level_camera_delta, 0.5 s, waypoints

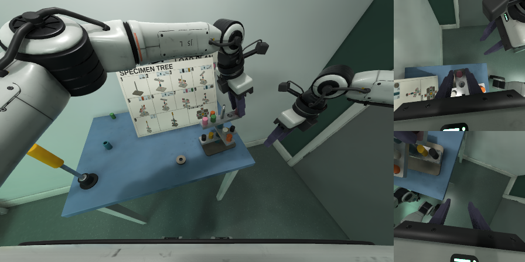R 302 416 303, -4 100 8, 90 0 44, 56. L 158 330 385, 35 93 12, 35 -1 -94, 36. Base. Head 0 50. Camera 1307, 0 76 65, 100 0 0

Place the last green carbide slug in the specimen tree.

L458436498500497500500
